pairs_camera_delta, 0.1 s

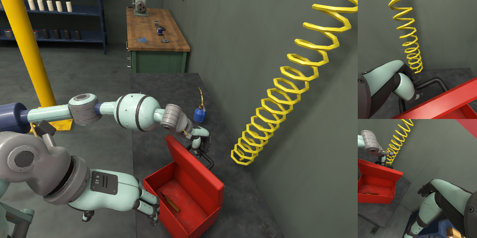R -110 175 405, -10 76 64, 98 -5 21, 96, tips 15 -12 123, 21 106 124, 4 106 125, -13 107 122. L 82 128 796, 9 86 50, -76 38 -52, 3, tips 15 -37 124, 21 -55 125, 4 -53 124, -13 -53 122. Camera 1808, 10 -76 -64

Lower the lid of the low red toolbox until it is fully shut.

R: position x=+0 y=+0 z=+0 | L: position x=-13 y=+8 z=-8 rotation rx=-0.3 ry=+0.2 rz=-0.3 grip=-2 thumb thumb_x=+1 thumb_y=-13 thumb_z=-5 index index_x=+0 index_y=+7 index_z=-3 middle middle_x=+0 middle_y=+2 middle_z=-1 ring ring_x=+0 ring_y=+1 ring_z=+0
